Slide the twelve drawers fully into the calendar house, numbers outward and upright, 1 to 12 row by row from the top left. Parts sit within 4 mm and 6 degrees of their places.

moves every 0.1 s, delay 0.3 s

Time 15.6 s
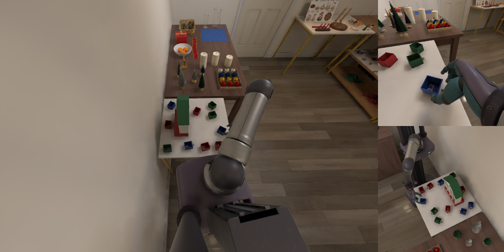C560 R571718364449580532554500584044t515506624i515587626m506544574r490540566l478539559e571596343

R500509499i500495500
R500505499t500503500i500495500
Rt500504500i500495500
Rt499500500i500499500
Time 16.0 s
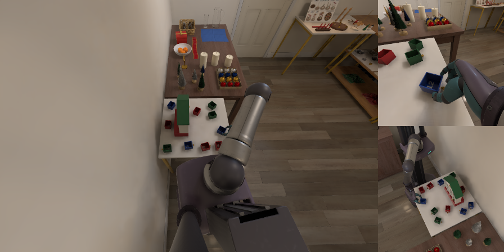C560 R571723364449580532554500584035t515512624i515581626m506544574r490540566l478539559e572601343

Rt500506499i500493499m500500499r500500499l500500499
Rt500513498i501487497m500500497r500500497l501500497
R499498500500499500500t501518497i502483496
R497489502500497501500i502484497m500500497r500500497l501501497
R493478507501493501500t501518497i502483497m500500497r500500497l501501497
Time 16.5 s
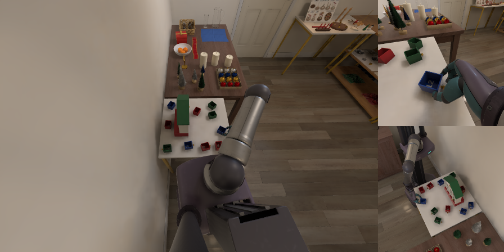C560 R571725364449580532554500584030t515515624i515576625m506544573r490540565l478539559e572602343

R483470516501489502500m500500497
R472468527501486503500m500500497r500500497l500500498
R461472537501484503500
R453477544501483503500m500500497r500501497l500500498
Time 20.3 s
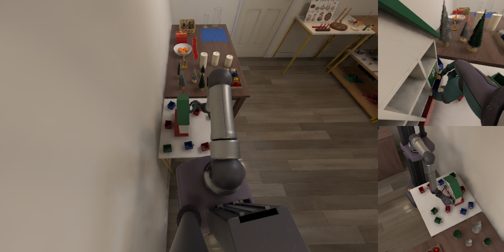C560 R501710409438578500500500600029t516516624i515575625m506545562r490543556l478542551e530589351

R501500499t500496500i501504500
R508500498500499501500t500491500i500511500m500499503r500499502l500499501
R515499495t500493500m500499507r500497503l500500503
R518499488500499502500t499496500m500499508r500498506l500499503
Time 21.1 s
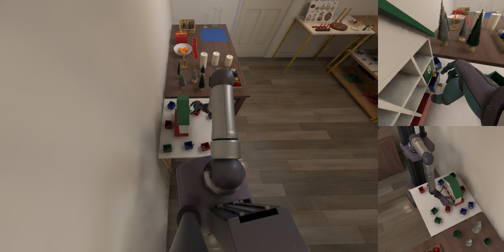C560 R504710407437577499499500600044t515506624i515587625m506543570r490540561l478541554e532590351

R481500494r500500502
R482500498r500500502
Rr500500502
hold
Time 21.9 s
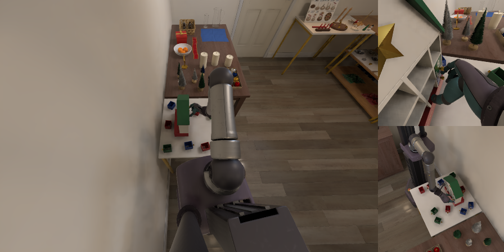C560 R500710401436577499499500600044t515506624i515587625m506543574r490540566l478539559e531588351

R546501504500493499500e524507501
R558502506500492499500e527512502
R566503507500490498500
R570505508500490498500
R571506508501490498500
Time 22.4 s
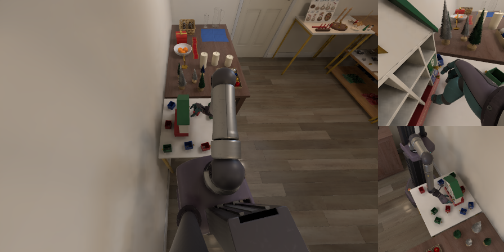C560 R507711402436577497495500600044t515506624i515587625m506543574r490540566l478539559e535589351

R571507508501490498500
R570508508501491498500
R567511508500491498500
R558513507500492499500
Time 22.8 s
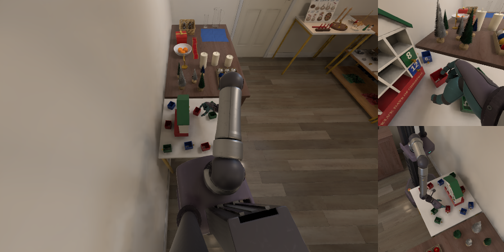C560 R528712404439578490484500599044t515506624i515587625m506543574r490540566l478539559e544595352

R545514505500493499500
R527511503500495499500
R513506501
hold
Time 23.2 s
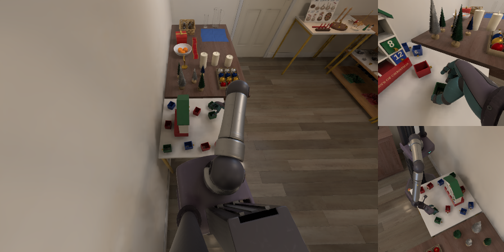C560 R549716407441579484474500597044t515506624i515587625m506543574r490540566l478539559e554606351

hold
hold
R500505499t500505500i500495500
R500511499
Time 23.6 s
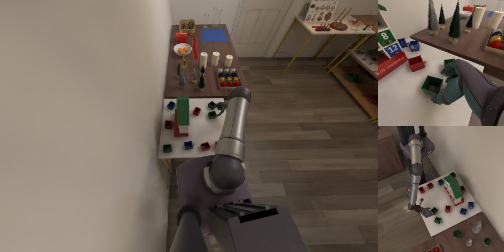C560 R556719408443580482470500595044t515506624i515587625m506543574r490540566l478539559e558612350

R500517499t500505500i500495500
R499517499t500504500i500495500
R499514499t500504500i500495500
R499509499i500495500
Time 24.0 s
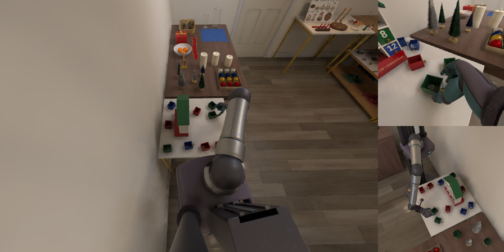C560 R557721408443580482470501595038t515510624i515582626m506543574r490540566l478539559e558614350

Rt500504500i500495500
Rt500499500i500499500
R500500499t500506499i500494499r500500499
Rt500513499i501488498m500500497r500500497l501500497
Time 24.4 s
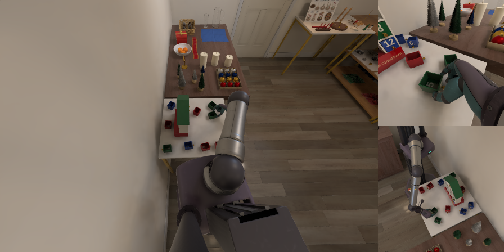C560 R556725408443580482470500595032t515514624i515577626m506543574r490540566l478539559e559618350

Rt501518498i502483497
R499498499m500500497r500500497
R496490495500501501500t501518497i502482496m500500497r500500497l501500498
R491481489500502502500m500500497l501501498
R483471478500503503500t501518497m500500497r500500497l500500498
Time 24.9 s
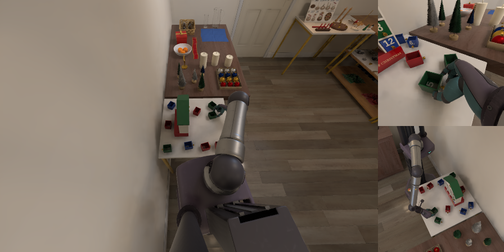C560 R556726408443580482470500595029t515515624i515575625m506543571r490540563l479539557e559619350

R474467467499504503500m500500497l500500498
R466466458499504504500m500500497r500501497l500500498
R462468454498504504500
R459470452498504504500m500501497l500501498
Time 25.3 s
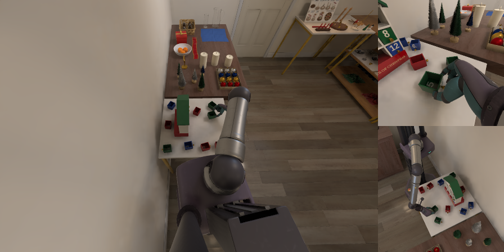C560 R553720404441579483472500596029t515516624i515575625m507544567r490540560l479540554e558613350

R457472451498504504500
R456474450499504504500r499501499l500501499
R455476451499504505500
R455478453499504505500
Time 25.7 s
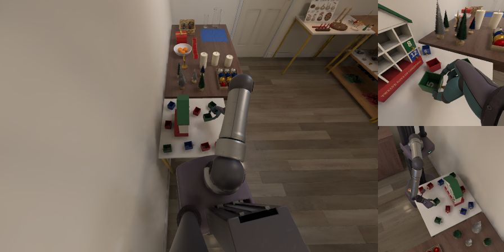C560 R541710390437576485478500597029t515516624i515575625m507544564r490541558l479540552e553595350

R455480457498504505500r500501499l500501499
R458485465499504504500
R464489474499503503500
R476494484
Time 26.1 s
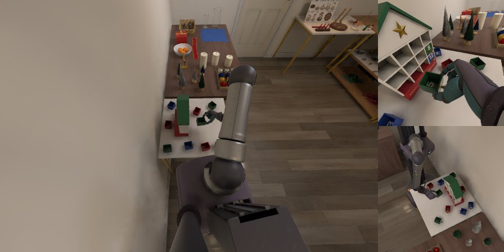C560 R527702375433573488483500598029t515516624i515575625m507545563r490541557l478541551e550583347

hold
hold
hold
hold
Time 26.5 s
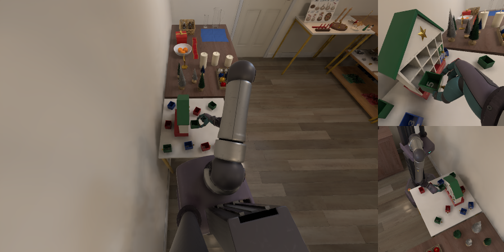C560 R516699367430571490486501599029t515516624i515575625m507545563r490542556l478542551e546578346

R496499500499500501500
R492499500
R490500501499500500500
R491501502
R491500500500503497500
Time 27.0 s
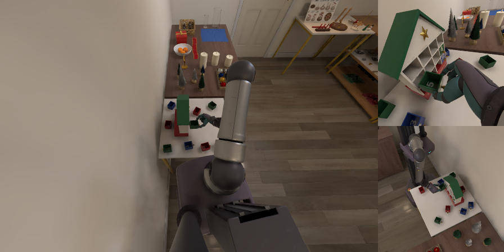C560 R515699367430570489486501599029t515516624i515575625m507545563r490542556l478542551e546578346

R488498497501505495500
R482494493501508492500
R477493492502510491500
R473494492501508492500
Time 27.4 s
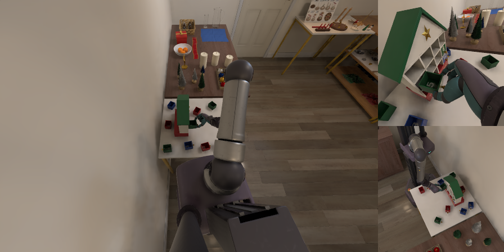C560 R512699368431571490487502599029t514516624i515575625m507545563r490542556l478542551e544577346

R474496494501506494500
R481498496
hold
hold
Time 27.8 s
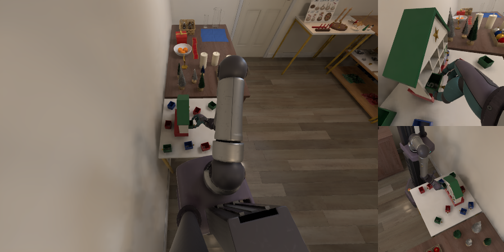C560 R505697366436577497497501600029t514516624i515575625m507545563r490542556l478542551e537573344

hold
hold
Rt502514498i501487498r500501500
R501500499t500505500i500495500
Rt500499500i500501500r500499500
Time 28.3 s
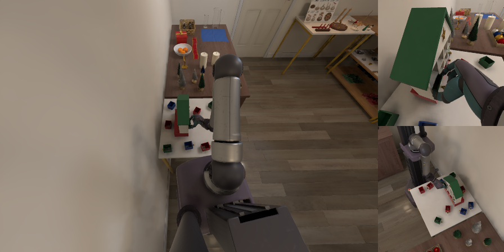C560 R501697366438578498498501600029t515516624i515575625m507545563r490542556l478542551e532571344

R502500499t500497500i501503500r500499500
R508500498500500501500t500495500i501505500
R514500495t500490500i500511500m500499505r500499504l500498504
R517500488501500502500t500494500i499508500m500500506l500499503
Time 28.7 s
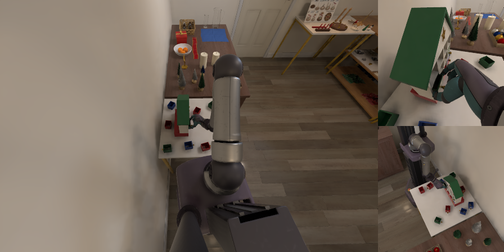C560 R501697365438578498498501600032t515514625i515577626m507545563r490542556l478542551e532571344

R515500480501500503500m500500507r500499507l501498505
R507500478m500500506l501499503
R499500480m500499505r500500504
R488500487r500500502l500500502
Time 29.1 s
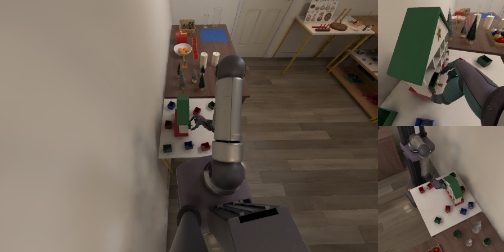C560 R505697364437578498498501600044t515506625i515586626m507544568r490541560l478540554e535572344

R481500494r500500502
R483500498l500500502
R489500499
Rl500500502
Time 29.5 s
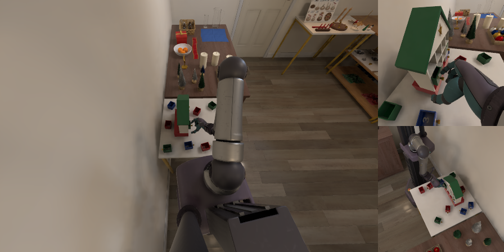C560 R504697358436576499498500600044t515506625i515587625m507543574r490540565l478539557e537574345

R499499499
hold
Rl501500500
R506501495500499498500
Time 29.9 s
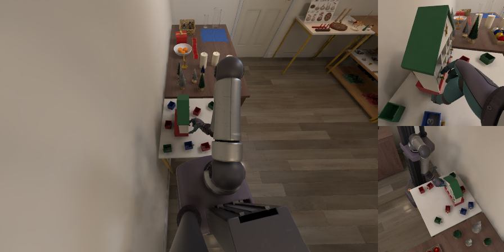C560 R501698358436577499498500600044t515506625i515587625m507543574r490540566l478539559e534574345

R515503488501497496500
R519509477501494493500
R515517463501492491500
R506527455501491490500
R499536453501491489500
R495541460501491489500
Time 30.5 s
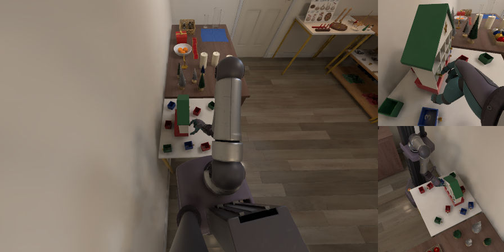C560 R504699355439579498496500600044t515506625i515587625m507543574r490540566l479539560e535575345

R495543471502491490500
R496536483502493492500e480538511
R498523491
hold
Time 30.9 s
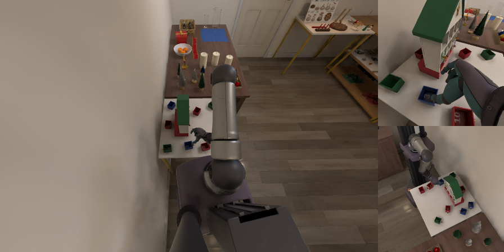C560 R505707343447585493487500599044t515506625i515587625m507543574r490540566l479539560e532586351

R500502499500499499500
hold
hold
hold
